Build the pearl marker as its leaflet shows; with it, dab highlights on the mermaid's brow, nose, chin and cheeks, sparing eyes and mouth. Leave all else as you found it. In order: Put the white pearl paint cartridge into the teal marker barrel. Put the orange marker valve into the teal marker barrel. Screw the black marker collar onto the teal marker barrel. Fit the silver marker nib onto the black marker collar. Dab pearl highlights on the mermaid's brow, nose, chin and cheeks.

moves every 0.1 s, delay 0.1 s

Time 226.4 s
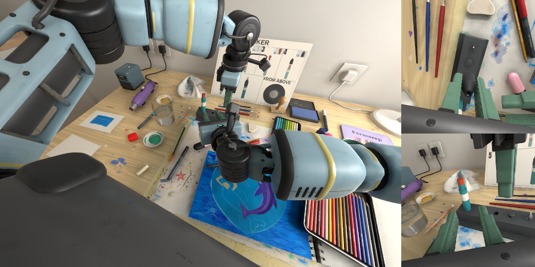C551 R505580337483526595598500518032e585546262 L520578351500600501466501406020e447514322 E526551

R488517535 L466478512
R487519541500501500500 L466486512
R490517540 L468495511
R493512533 L477499508
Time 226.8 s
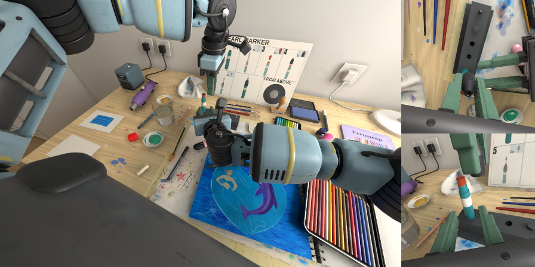C551 R500587353484526595599500516032e574551267 L505571356500600500466500406020e434511323 E526551

R496507524e483502505 L487500504
R498503513 L495501502
hold
L500501500
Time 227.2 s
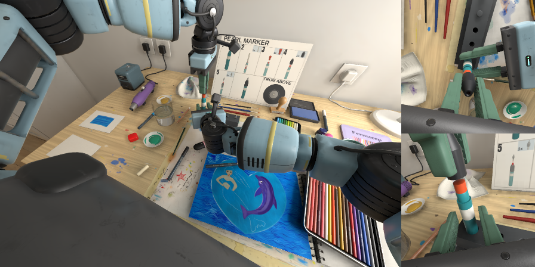C551 R499590360484526595599500516032e570552268 L502572358500600500466500406020e431512323 E526551

R501500500500500500468
hold
hold
hold
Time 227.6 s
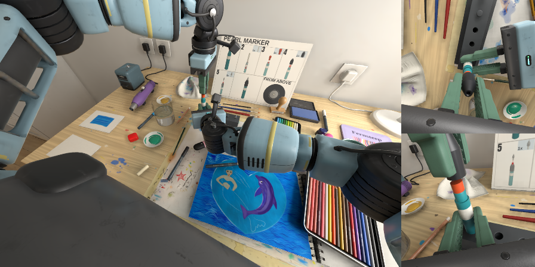C551 R499590360484526595599500516017e570552268 L502572357500600500466500406020e431512323 E526551

hold
hold
L499501501
L498503501
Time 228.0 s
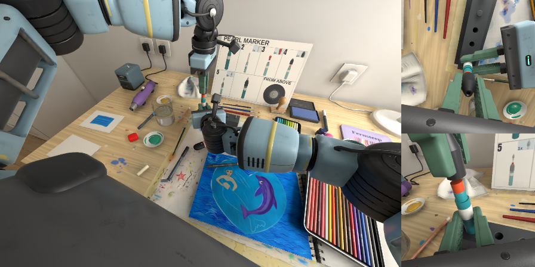C551 R499590360484526595599500516017e570552268 L501572358500600500466500406020e431512323 E526551

L498508501
L499511500
L500512500
L500511500
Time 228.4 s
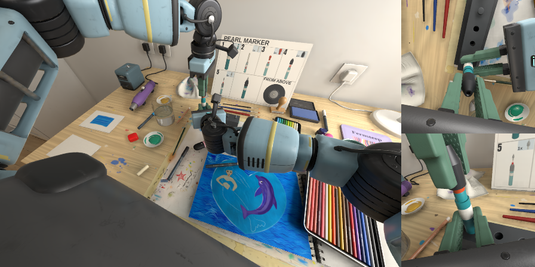C551 R499590360484526595599500516017e570552268 L501576358500600500466500406020e431514323 E526551

L500509500
L500507500
hold
hold
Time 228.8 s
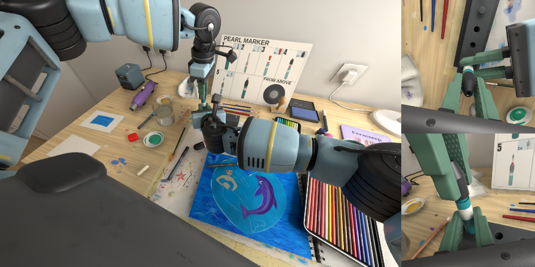C551 R499590360484526595599500516017e570553268 L501578358501600500466501406020e431515324 E526551

L499502500500523501500
L499502501500546501500e500504501
L500502501500555501500
L500502500500556501500
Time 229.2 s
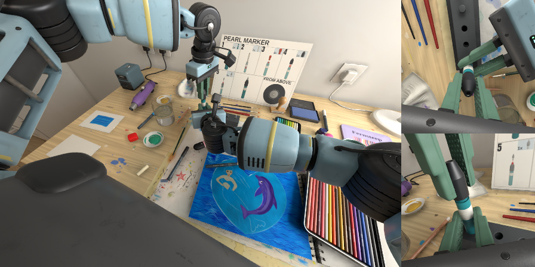C551 R499589360484526595599501516017e570552268 L501578358501600500423501436020e431516324 E526551

L500502500500556501500
L499502500500556501500
L499502500500555501500e499505501
L499502500500555501500
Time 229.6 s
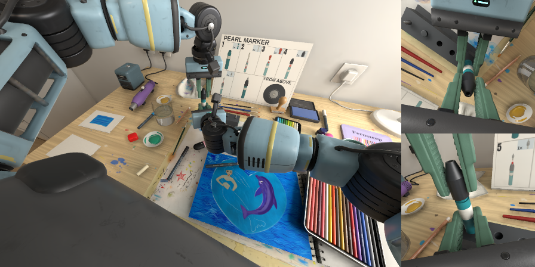C551 R499589360484526595599501516017e570552268 L501578358501600500401501513020e430519325 E526551

L499502500500556501500
L499502500500556501500
L499502500501556501500e502504502
L499502500501555502500
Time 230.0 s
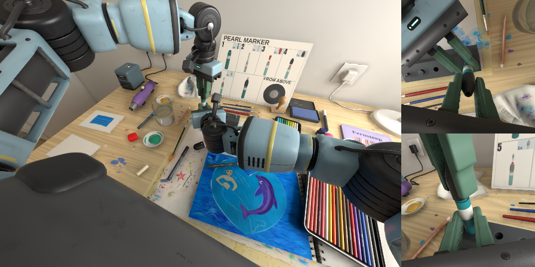C551 R499589360484526595599501516017e570552268 L502578358501600500443500582020e430521326 E526551

L499502500501555502500
L499502500500555501500
L499501500500556501500
L499501500501555501500e501503501
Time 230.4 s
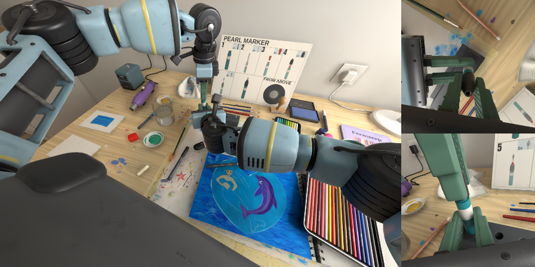C551 R499590360484526595599501516017e570553268 L502578358501600500521500598020e430524326 E526551

L499501500501555501500
L499501500501556501500
L499501500500555501500e502503501
L499501500500555501500
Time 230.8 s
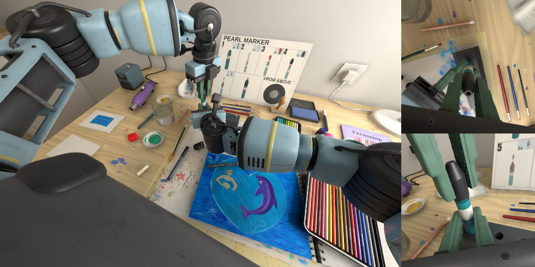C551 R499589360484526595599501516017e570552268 L501578357501600500586499550020e429525326 E526551

L499501500501555501500
L499501500501555501500e501503501
L499501500501555501500
L499501500501555501500
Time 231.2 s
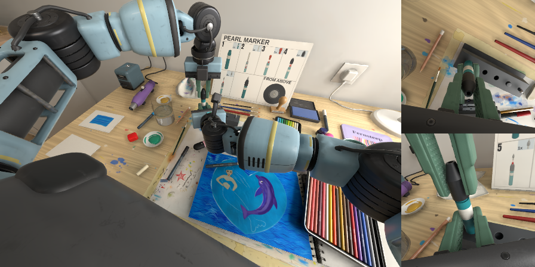C551 R499589360484526595599501516017e570552268 L501578357501600500596499470020e429527327 E526551

L499501500500555501500e502502501
L499501501500551502510
L499501500501532501508
L500501500501511501500
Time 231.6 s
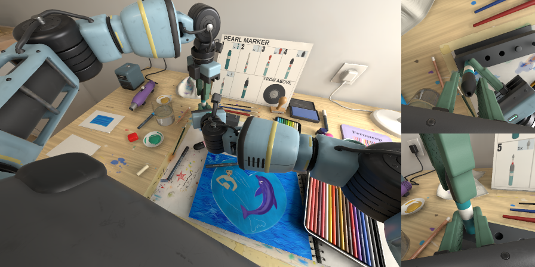C551 R499589360484526595599500516017e570552268 L501578357501600500555500417028e429528327 E526551

L500500500500502500500
L501499500500496500500
L500500501500476500500
L501500501500456500500
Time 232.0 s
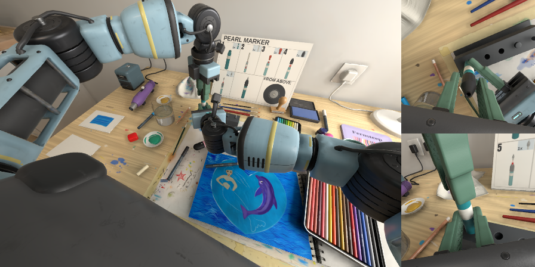C551 R499589360484526595599500516017e570552268 L501578358500600500566500425028e429528327 E526551

L501500500499447500500e501495500
L500500500499445500500
L500500500500444500500
L500500500500444500500
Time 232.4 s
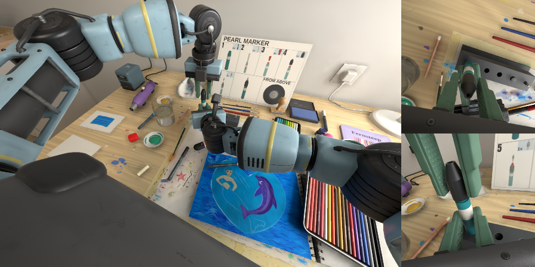C551 R499590360484526595599500516017e570553268 L501579358500600500600500496028e430527327 E526551

L500499500500444499500e500494499
L500500500500444499500
L500500500500445500500
L500500500499445500500
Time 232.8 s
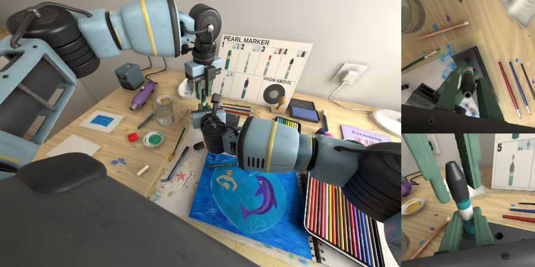C551 R499589360484526595599500516017e570552268 L501578358500600500570500571028e430525326 E526551

L500500500499444499500e501493499
L500500500500444499500
L500499500500445500500
L500500500500444500500
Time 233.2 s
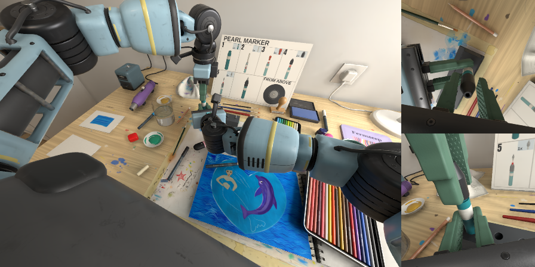C551 R499590360484526595599500516017e570552268 L501579358500600500494500600028e430523326 E526551

L500500500500444500500
L500500500499444500500
L500500500499444500500e502492498
L500500500500445500500
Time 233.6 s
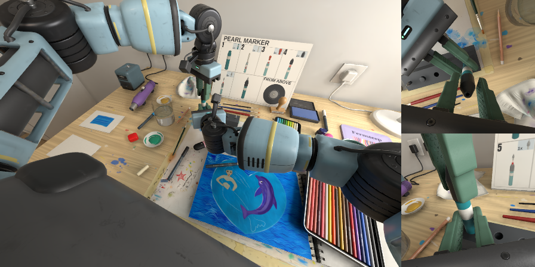C551 R499590360484526595599500516017e570552268 L501579358500600500422500563028e430521326 E526551

L500500500500445500500
L500500500500445499500
L500500500500444500500
L500500500499444500500e502493498
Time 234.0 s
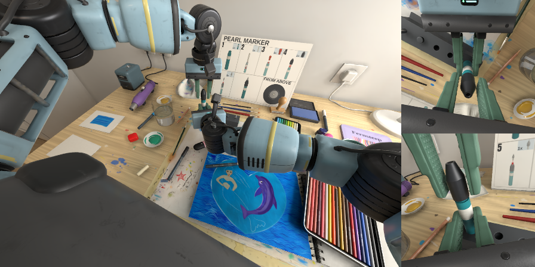C551 R499590360484526595599500516017e570552268 L501579358500600500401500485028e430519325 E526551

L500500500499444500500
L500500500500445500500
L500500500500444500500
L500500500500444500500e502492497
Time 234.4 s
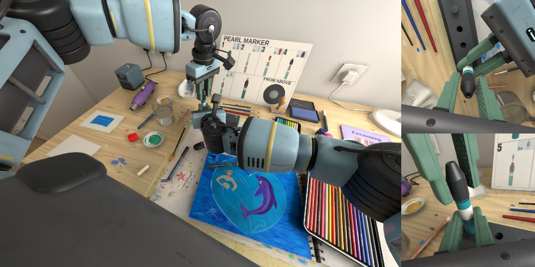C551 R499590360484526595599500516017e570552268 L501579358500600500445500416028e431516324 E526551

L500500500499445500500
L500500500499449499500
L500500500500467500500
hold
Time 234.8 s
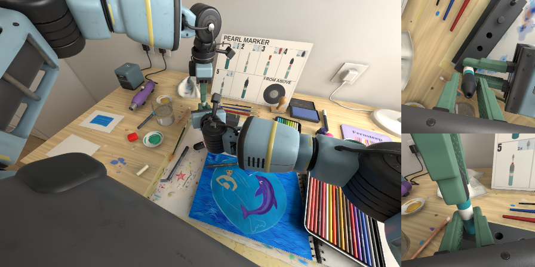C551 R499589360484526595599500516017e570552268 L501578358500600500511500401028e432513323 E526551

hold
hold
L500500500500500499473
hold
L500500500500500500500
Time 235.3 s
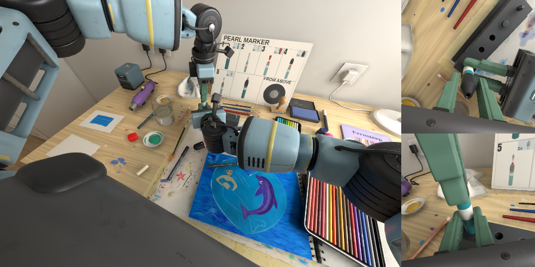C551 R499589360484526595599500516017e570552268 L501578358501600500513500401020e431513323 E526551

hold
L500500500500513500500
L500500500500535500500
L500500500500550500500e499503501
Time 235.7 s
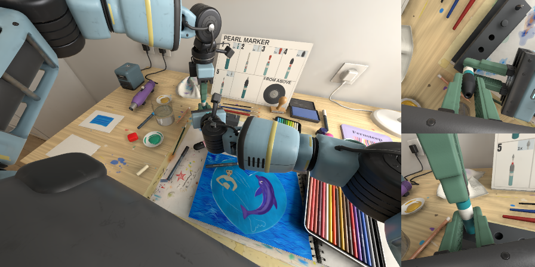C551 R499589360484526595599500516017e570552268 L501578358500600500505500400019e431513323 E526551

L500500500500554500500
L500500500501555501500
L499500500500556501500
L499500500500556500500
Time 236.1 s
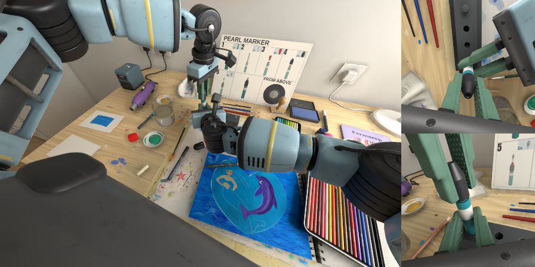C551 R499589360484526595599501516017e570552268 L501578358500600501426500433019e431517324 E526551

R500500500 L499500500500556500500
L500500500500555501500
L500500500500555501500e502503501
L499500500500556501500
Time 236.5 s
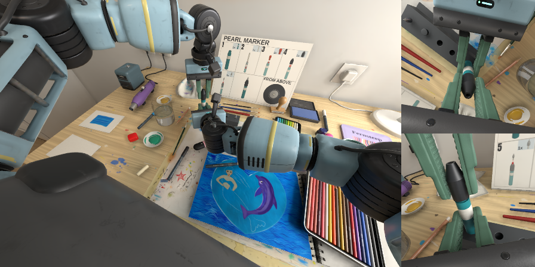C551 R499589360484526595599501516017e570552268 L501579358501600500400501510019e430520325 E526551

L499500500501556501500
L499500500501556501500
L499500500500555501500
L499500500500555502500e501502500
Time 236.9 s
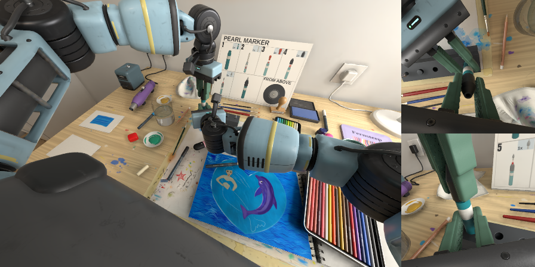C551 R499589360484526595599501516017e570552268 L501579358501600500441500580019e429523326 E526551

L499500500501556501500
L499500500501556501500
L499500501501555501500
L499500501501555501500
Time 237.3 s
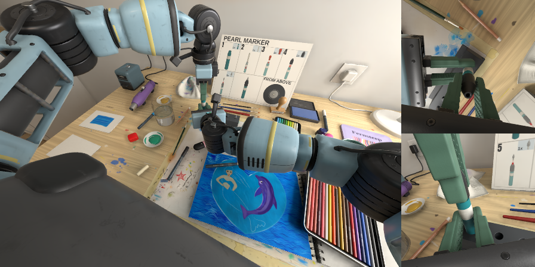C551 R499589360484526595599500516017e570552268 L501579358501600500520500598019e429525326 E526551

L499500501501555501500e500501500
L499500500501555501500
L500500500501556501500
L500500500501556501500
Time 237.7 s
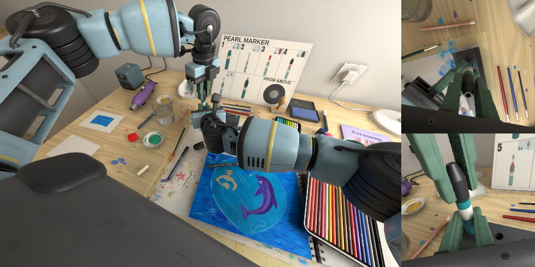C551 R499589360484526595599500516017e570552268 L501579358501600500580499560019e429525326 E526551

L499500500501556501500e502502501
L499500500501555501500
L499500500501555502500
L499500501501556502500
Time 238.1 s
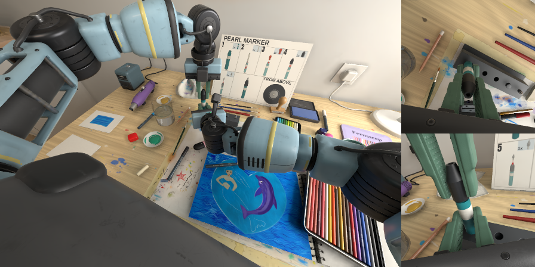C551 R499589360484526595599500516017e570552268 L501579358501600500596499472019e429528327 E526551

L500500501500556501500e501499500
L499500500500543501510
L499500500501521501508
hold
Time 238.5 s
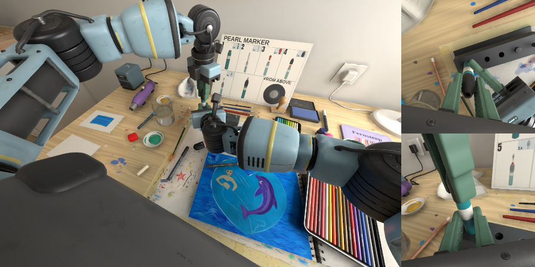C551 R499589360484526595599500516017e570552268 L501579358501600500555499417028e429528327 E526551

hold
L501500500500487501500
L500500500499465500500
L500500500499450500500
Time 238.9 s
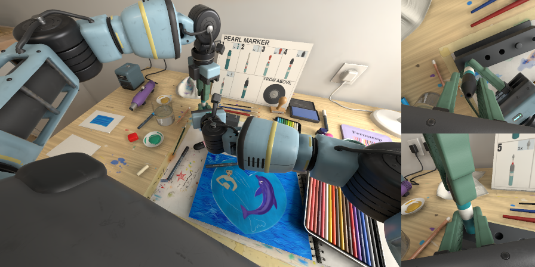C551 R499589360484526595599500516017e570552268 L501579358500600500566500425027e429528327 E526551

L500500500500445500500
L500499500500444500500
L500499500500445499500e499496499
L500500500500445499500
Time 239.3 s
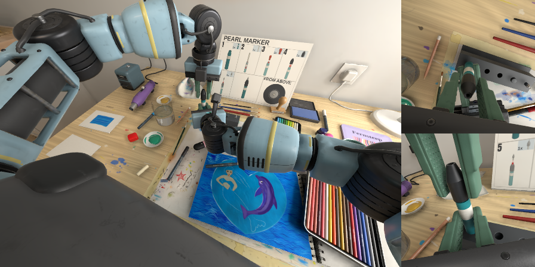C551 R499589360484526595599500516017e570552268 L501579358500600500599500486027e429527327 E526551

L500500500499444500500
L500500500499444500500e501495499
L500500500500445500500
L500500500500444500500
